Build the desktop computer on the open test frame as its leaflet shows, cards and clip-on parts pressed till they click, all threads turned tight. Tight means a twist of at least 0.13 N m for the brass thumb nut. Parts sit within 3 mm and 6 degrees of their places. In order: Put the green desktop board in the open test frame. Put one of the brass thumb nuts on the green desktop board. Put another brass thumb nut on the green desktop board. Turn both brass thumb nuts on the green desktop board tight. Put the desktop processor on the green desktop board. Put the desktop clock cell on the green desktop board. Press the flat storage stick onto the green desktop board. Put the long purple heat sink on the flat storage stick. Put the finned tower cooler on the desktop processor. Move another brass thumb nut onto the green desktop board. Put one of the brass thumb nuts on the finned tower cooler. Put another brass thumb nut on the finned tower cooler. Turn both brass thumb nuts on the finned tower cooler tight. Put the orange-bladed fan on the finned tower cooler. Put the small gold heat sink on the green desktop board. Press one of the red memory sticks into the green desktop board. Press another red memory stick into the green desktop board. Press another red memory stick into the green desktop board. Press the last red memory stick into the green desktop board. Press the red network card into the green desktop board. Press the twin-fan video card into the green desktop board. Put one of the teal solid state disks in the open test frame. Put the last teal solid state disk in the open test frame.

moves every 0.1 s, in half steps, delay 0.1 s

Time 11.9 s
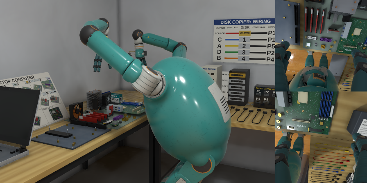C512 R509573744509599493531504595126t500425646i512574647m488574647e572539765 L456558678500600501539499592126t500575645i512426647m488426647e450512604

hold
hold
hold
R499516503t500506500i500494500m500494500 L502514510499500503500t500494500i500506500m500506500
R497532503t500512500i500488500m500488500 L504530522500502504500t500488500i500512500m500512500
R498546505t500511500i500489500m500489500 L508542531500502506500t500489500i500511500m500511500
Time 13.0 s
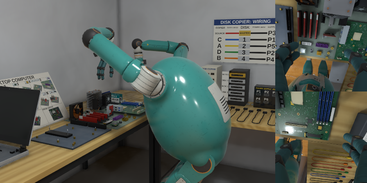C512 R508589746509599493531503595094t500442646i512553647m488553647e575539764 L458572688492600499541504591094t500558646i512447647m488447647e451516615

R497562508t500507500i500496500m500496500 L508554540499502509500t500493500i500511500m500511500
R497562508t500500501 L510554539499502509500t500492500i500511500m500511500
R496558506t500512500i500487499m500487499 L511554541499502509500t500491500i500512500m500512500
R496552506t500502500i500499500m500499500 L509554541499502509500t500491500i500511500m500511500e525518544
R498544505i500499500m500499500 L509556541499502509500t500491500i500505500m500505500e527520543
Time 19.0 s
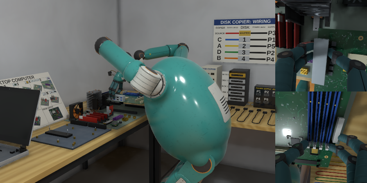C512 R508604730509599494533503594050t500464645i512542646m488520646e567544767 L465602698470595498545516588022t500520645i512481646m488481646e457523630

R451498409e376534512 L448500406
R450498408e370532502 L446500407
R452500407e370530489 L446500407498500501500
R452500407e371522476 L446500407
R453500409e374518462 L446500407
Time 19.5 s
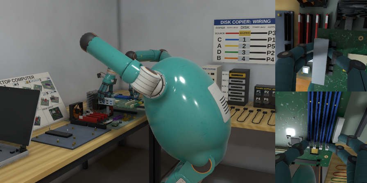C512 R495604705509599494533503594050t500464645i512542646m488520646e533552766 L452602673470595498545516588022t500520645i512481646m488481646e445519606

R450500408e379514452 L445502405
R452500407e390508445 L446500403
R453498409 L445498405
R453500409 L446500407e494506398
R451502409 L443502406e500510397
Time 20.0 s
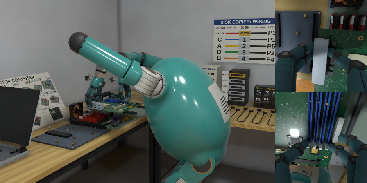C512 R483604683509599494533503594050t500464645i512542646m488520646e508554754 L440602651471596498545516588022t500520645i512481646m488481646e441520584

R448502413 L441502407e505516400
R444504414 L438506408e509520400
R442508415 L435508411e514524407
R439510418 L431510415e517528415
R436512421 L428512418e518530423
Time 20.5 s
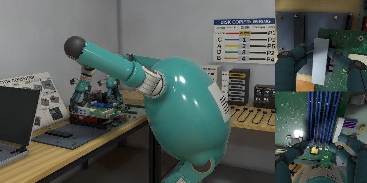C512 R468605659509599494533503594050t500464645i512542646m488520646e488554732 L425603627471596498545515588022t500520645i512481646m488481646e443524557

R431516425 L425514421e518532433
R428518429 L422518423e517528444
R428520433498498501500 L421520427e515526456
R432518438 L426518434e513520467
R439518446 L433518442
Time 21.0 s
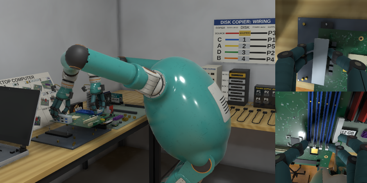C512 R449609639509599494533503594050t500464645i512542646m488520646e478556709 L407607607471596498545515588022t500520645i512481646m488481646e447531540

R447514456 L440514450
R459512464 L453510460
R469510473 L463508469
R482506487 L478504481
hold
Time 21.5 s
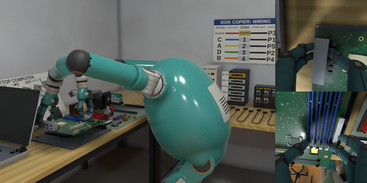C512 R436613626509599494534503594050t500464645i512542646m488520646e475558690 L393612595471596498545515588022t500520645i512481646m488481646e449535535

hold
hold
R498500505 L493500498498498501500
R494502507498496501500 L491502499
R493506509498494501500 L490502502499496503500
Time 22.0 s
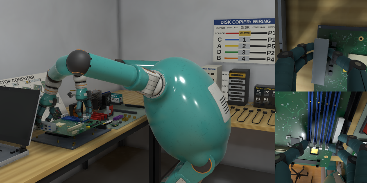C512 R435613626509599494534503594050t500464645i512542646m488520646e475558690 L393612594471596498545516588022t500520645i512481646m488481646e449535535

R492506512 L490502502
R493504509 L490502502499496503500
R496502506500496500500
R500502504
R500506504 L495504498
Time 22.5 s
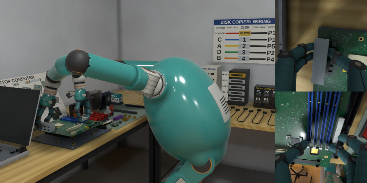C512 R433615627508599494532503595050t500464645i512542646m488520646e475559689 L392612595470595497543517589022t500520645i512481646m488481646e448535537

R500510504 L496510500
R501512504 L496512500
R501512504 L496510500
R501512504 L497510499
R501512504 L497512499
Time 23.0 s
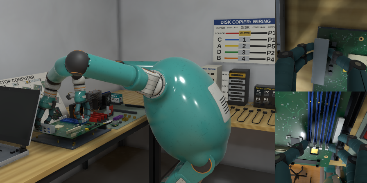C512 R433617627508599494532503595050t500464645i512542646m488520646e475560690 L391615595470595497543517589022t500520645i512481646m488481646e448536537

R501512504 L496512500
R500512504 L496510500
R500512504 L495510498
R501512504 L495510498
R501512504 L496510500
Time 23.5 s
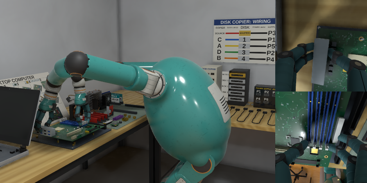C512 R433620627508599494532503595050t500464645i512542646m488520646e475562690 L392618595470595497543517589022t500520645i512481646m488481646e447537537

R501512504 L496512500
R500512504 L496512500
R500512504 L495510498
R501512504 L495510498e498496505
R501512504 L496510500
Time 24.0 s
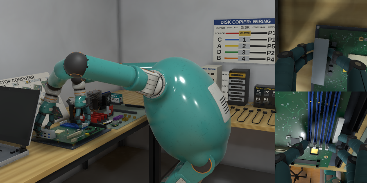C512 R433623627508599494532503595050t500464645i512542646m488520646e475564690 L392621595470595497543516589022t500520645i512481646m488481646e446537538

R500512504 L496510500
R500498500500500500500 L500498500500500500500
R501498502500498500500 L497498499t500471486i500525489
R499500503
hold
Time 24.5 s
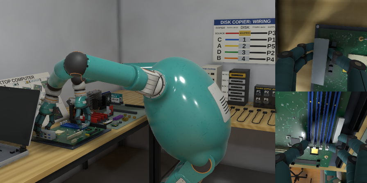C512 R433623627508600494532503595050t500464645i512542646m488520646e475564689 L392621595470595497543516589022t500520645i512481646m488481646e446537538

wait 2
Rt500530491i500475496m500478491 L496500500t500473487i500523490m500523490
R501500504t500514498i500489499m500490497 Lt500487496i500511497m500511497
Rt500499500i500501500m500501500 L496500500499500503500t500501500i500499500m500499500
Rt500499500i500502500m500502500 Lt500501500i500498500m500498500
Rt500498500i500503500m500503500 Lt500502500i500497500m500497500
Rt500498500i500504500m500504500 Lt500503500i500496500m500496500
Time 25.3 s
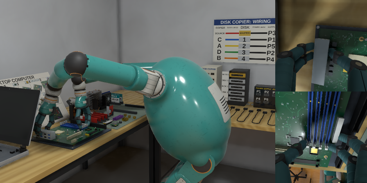C512 R434623627508599494531503595054t500461645i512544646m488521647e475564690 L391621595470595497543517589026t500523645i512479647m488479647e446537538

Rt500492500i500509500m500515500 Lt500506500i500493500m500493500
Rt500488500i500509500m500524500 Lt500507500
Rt500491500i500504500 Lt500507500
Rt500498500 Lt500506501
Rt500502500 Lt500505501
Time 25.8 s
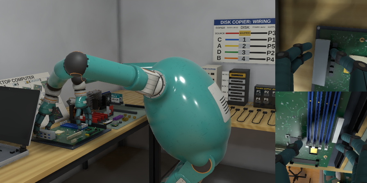C512 R434623628508599494531503595081t500450645i512550647m488544647e475564690 L391621594469595497543517589039t500529645i512472647m488472647e446537538

R499500503 L500502500t500505501
L500500500
Ri500503500 L501480502
R499498503 L503454503500498500500
R501482502m500502500 L518450514504490499500t500498500
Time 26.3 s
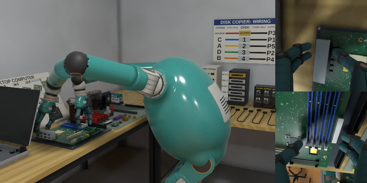C512 R434623628508599494531503595079t500452645i512550647m488546647e475564690 L391616595469595497543517589044t500533646i512472647m488472647e447536537

R501460504i500504499 L538466533506478498500t500496500
R512452521i500501500m500501500 L558484551509468496500
R527458548500502500500i500497500 L571498563511462496500e488480530
R540466572i500495500 L577504569513458495500
R551470590501504502500 L578504571513458495500
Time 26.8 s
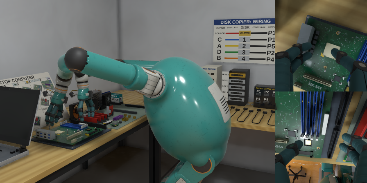C512 R437614635508600494532504595080t500452645i512551647m488547647e475559697 L405612606473596497519509598041t500530646i512472647m488472647e446533541

R556476598503504501500i500497500 L579508568512456493500
R556478598503504501500 L579508568512456493500e480484559
R556478598502504499500 L579508568512456493500e482482565
R557478600502504499500 L580506570512456493500e483482568
R556478598504504499500 L577506569511456494500
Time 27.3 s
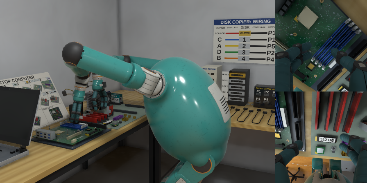C512 R452607661505600495535503594079t500452645i512547647m488547647e484555726 L426614625479598498479498598041t500530646i512472647m488472647e441529556

R556478598504506500500 L577506569511456494500
R556480598 L579508568511456494500
R554478599502504499500 L579506568509456495500
R554478599502504499500 L579506568508456493500e502488591
R554478599503504501500e597478566 L579506568508456493500
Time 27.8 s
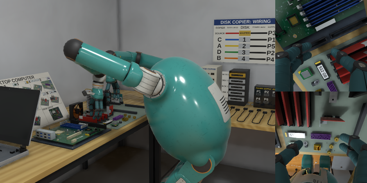C512 R467601688504600497539502592079t500452645i512547647m488547647e503552750 L447616644485599498441493581041t500530646i512472647m488472647e437526577

R556478597503504501500 L579506568508456493500
R556476597503504501500 L580506570508456493500
R556478598502504499500 L579506568506456493500
R556478598502506499500 L579506568506456493500
R556478597503506501500 L579506568506456493500e532502586
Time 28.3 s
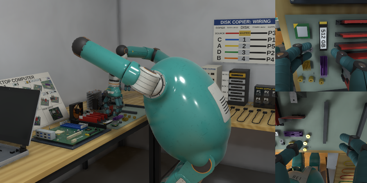C512 R482595714502600498543501590079t500452645i512547647m488547647e532548765 L469617662491600499414493550041t500530646i512472647m488472647e441525603

R556478597503504501500 L579506567505454492500e539498581
R554478599503504501500 L579506567505454492500
R554478597503504501500 L579506567503456492500
R550480586503504501500 L569506559502462495500
R540484572 L557504549502468495500
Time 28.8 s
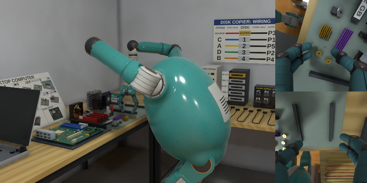C512 R497589741500600499547500588079t500452645i512547647m488547647e564542767 L490619681498600500401498511041t500530646i512472647m488472647e451526625

R525490544502502499500 L533502530502480495500
R509496518
L500500500
hold
Ri500498500m500498500 Lt500498500i500502500m500502500
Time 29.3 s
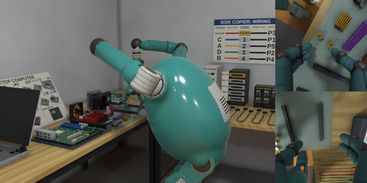C512 R502587749501600500548500588079t500452645i512547647m488547647e573540765 L496619686500600501400500499041t500530646i512472647m488472647e457527632

Rt500509500i500490500m500490500 L500506489t500494500i500505500m500505500
Rt500511500i500488500m500488500 L501512474498500501500i500505500m500505500
Rt500510500i500488500m500488500 L501520468t500498500i500501500m500501500
Rt500511500i500488500m500488500 L500528472500498500500t500490497i500508498m500508498
Rt500512500i500488500m500488500 L499532481t500498500i500502500m500502500
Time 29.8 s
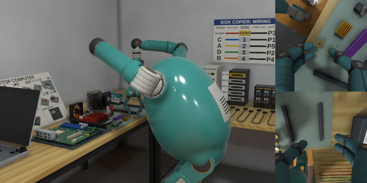C512 R502587749500600500548499588055t500463646i512535647m488535647e573540765 L496623681500600500400500499031t500524646i512476647m488476647e456527631

Rt500512500i500488500m500488500 L499528492t500491497i500507498m500507498
Rt500503500i500499500m500499500 L501518497t500503501i500499501m500499501
Rt500510497i500492498m500492498 L502508499
Rt500505500i500496500m500496500
Rt500510497i500492498m500492498
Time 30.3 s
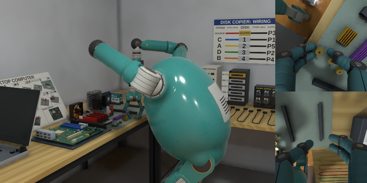C512 R502587749501600500548499588028t500477644i512522646m488522646e573540765 L496628679500600500400500498025t500521645i512480647m488480647e455529632

Rt500499501i500500501m500500501 Li500499500
Rt500505499i500496499m500496499 Lt500499500i500502500m500502500
Rt500499501i500500501m500500501 Lt500495500i500505500m500505500
Rt500498502i500501501m500501501 Lm500505500
Rt500497502m500502501 Lt500495500i500505500m500506500
Lt500495500i500505500m500506500
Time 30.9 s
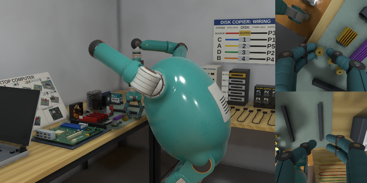C512 R502587749501600500548499588021t500481645i512519646m488519646e573540765 L496628679500600500400500498019t500519645i512483647m488483647e455529632

Rt500499500i500501500 Lt500495500i500505500m500506500
Lt500495500i500506500m500506500
Lt500501500i500506500m500501500
Lt500496498i500503498m500504498
Lt500491496i500506497m500508496
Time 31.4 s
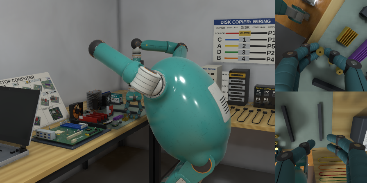C512 R502587749501600500548499588024t500479646i512520647m488520647e573540765 L496628679500600500400500498010t500515646i512488648m488488648e455529632

Lt500489496
L498490501
L497478499500502500500i500506497
L485468482500514500500i500507497
L466466460498534501500
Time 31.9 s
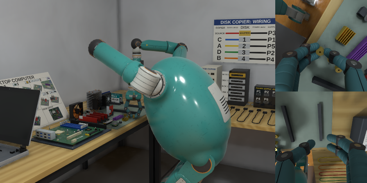C512 R502587749501600500548499588024t500479646i512520647m488520647e573540765 L496625679500600500400500498008t500513645i512488647m488489647e455528631

L445470439498552501500
L432478427500562500500i500508497m500507497
L427484419500568500500t500489496i500509497m500509497
L426488417498570501500t500488495i500510496m500509496e457502390
L426490417498570501500e466504387
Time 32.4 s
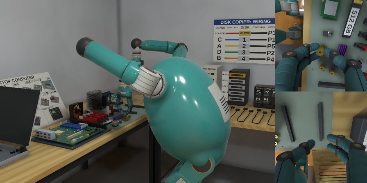C512 R502587749500600500548500588024t500479646i512520647m488520647e573540765 L480618660500600501414500550007t500513645i512488647m488489647e440526603

L427492419498570501500m500510496e473510384
L426494417498570501500e483514380
L425494415498570501500m500509497e493516379
L425492415498570501500e504516381
L428494416496570501500
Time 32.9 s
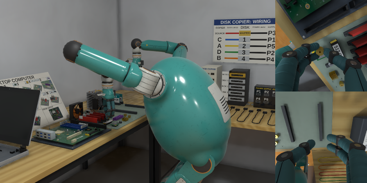C512 R502587749500600500548500588024t500479646i512520647m488520647e573540765 L460616638500600501461499592007t500513645i512488647m488489647e437529569

L442512432498558501500
L460530457498540501500
L480530480498522501500
L493514494
hold
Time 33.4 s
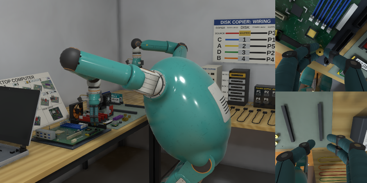C512 R502587749500600500548500588024t500479646i512520647m488520647e573540765 L449620625500600500498500600007t500513645i512488647m488489647e438535556

hold
hold
L503500501503498501500
L504502500505498502500
L504504499
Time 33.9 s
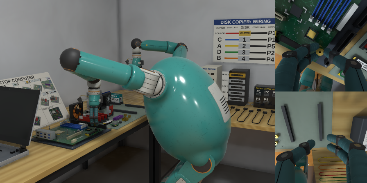C512 R502587749501600500548499588024t500479646i512520647m488520647e573540765 L449620625499600501498499600007t500513645i512488647m488489647e438535556

L501504497
L500506500
L500508500
L500508500
L500506500
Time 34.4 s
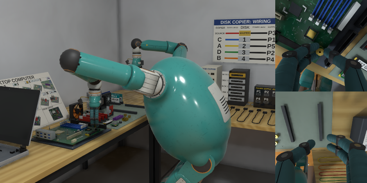C512 R502587749501600500548499588024t500479646i512520647m488520647e573540765 L449622625499600502498498600007t500513645i512488647m488489647e438536556

L500506500
L500506500
L500506500
L499508498
L500500500
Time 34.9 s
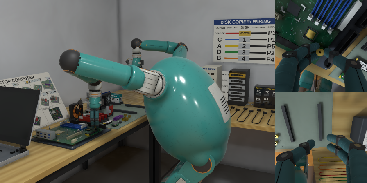C512 R502587749500600500548499588024t500479646i512520647m488520647e573540765 L449623625499600502498498600007t500513645i512489646m488490647e438536556

hold
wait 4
Lt500489495i500508497m500508497
L499500498t500495498i500504499m500504499
Lt500501500i500499500m500499500
Lt500501500i500498500m500498500
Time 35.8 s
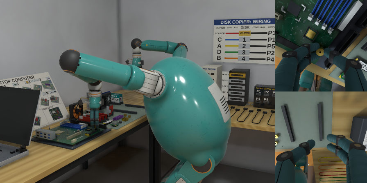C512 R502587749501600500548499588024t500479646i512520647m488520647e573540765 L449623625499600502498498600008t500514645i512488647m488489647e438536556

Lt500502500i500497500m500497500
Lt500503500i500496500m500496500
Lt500508500i500492500m500490500
hold
Lt500504500m500494500
hold
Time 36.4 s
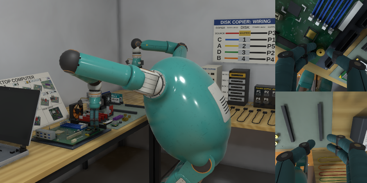C512 R502587749501600500548499588024t500479646i512520647m488520647e573540765 L449623625499600502498498600023t500522646i512481647m488482646e438536556

Lm500496500
L500500500
Lm500496501
L500490500m500496501
L501476502500498500500
L513472523500486500500m500499500
L529476549500466500500m500501500
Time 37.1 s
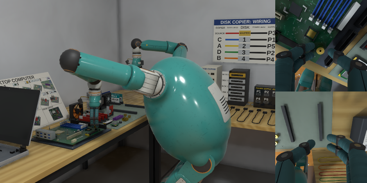C512 R502587749501600500548499588024t500479646i512520647m488520647e573540765 L449621625499600502497498600028t500523646i512479647m488477647e438535555

L543486574502450499500m500502500e486476589
L553496589502438499500
L559502595502434499500
L560502597504432500500
L558502598504432500500
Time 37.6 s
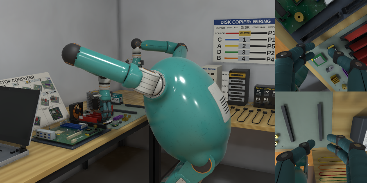C512 R502587749501600500548499588024t500479646i512520647m488520647e573540765 L463618647498600502447498585027t500523646i512479647m488478647e435530587

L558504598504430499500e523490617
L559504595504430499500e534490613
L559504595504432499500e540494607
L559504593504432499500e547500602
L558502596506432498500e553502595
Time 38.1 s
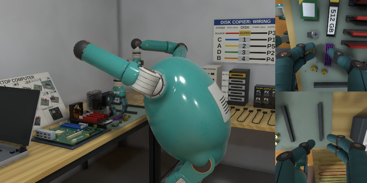C512 R502587749501600500548499588024t500479646i512520647m488520647e573540765 L478619673497600502407497537027t500523646i512479647m488478647e445529617

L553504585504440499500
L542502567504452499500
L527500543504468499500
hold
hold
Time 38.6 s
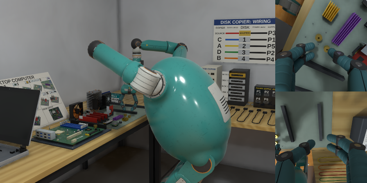C512 R502587749501600500548499588024t500479646i512520647m488520647e573540765 L489619691497600503400497495027t500523646i512479647m488478647e454530631

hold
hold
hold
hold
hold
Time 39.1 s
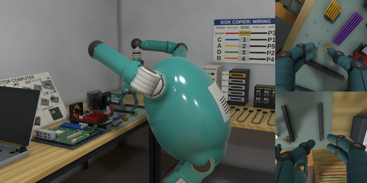C512 R502587749501600500548499588024t500479646i512520647m488520647e573540765 L489619691497600503400497494027t500523646i512479647m488478647e454530631

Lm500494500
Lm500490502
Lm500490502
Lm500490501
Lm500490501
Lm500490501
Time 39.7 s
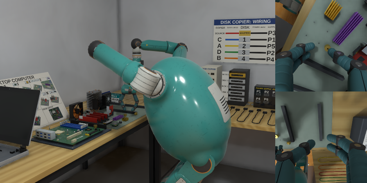C512 R502587749501600500548499588024t500479646i512520647m488520647e573540765 L489619691497600503400497494032t500523646i512479647m488468648e454530631

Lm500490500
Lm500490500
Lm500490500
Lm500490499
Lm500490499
